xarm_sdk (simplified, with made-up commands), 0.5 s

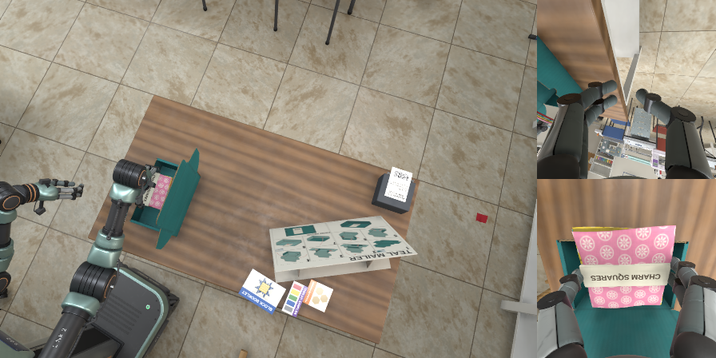R 642 -60 141, -1 13 -99, 97 26 3, 114, tips 0 -68 146, 12 64 147, -12 63 147. L 514 186 101, 47 -18 -86, -3 98 -21, 25, tips 0 22 145, 12 -21 146, -12 -20 146. Base. Camera 616 -557 1327, 21 13 -97, 50 -87 -1
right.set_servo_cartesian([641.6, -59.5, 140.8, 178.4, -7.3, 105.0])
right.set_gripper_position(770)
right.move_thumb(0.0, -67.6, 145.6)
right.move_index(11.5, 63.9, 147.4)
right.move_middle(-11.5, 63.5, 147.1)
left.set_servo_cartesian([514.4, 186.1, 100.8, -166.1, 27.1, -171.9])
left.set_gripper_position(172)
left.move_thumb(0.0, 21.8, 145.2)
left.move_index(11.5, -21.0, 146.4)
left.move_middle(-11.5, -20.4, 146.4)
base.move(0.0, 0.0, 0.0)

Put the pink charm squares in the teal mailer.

right.set_servo_cartesian([642.5, -85.6, 103.3, 180.0, 0.1, 101.4])
right.set_gripper_position(670)
right.move_thumb(0.0, -56.0, 147.9)
right.move_index(11.5, 54.3, 149.3)
right.move_middle(-11.5, 55.0, 148.9)
left.set_servo_cartesian([514.4, 185.9, 100.8, -166.1, 27.1, -171.9])
left.move_thumb(0.0, 21.5, 145.3)
left.move_index(11.5, -20.5, 146.4)
left.move_middle(-11.5, -20.3, 146.1)
base.move(0.0, 0.1, 0.0)
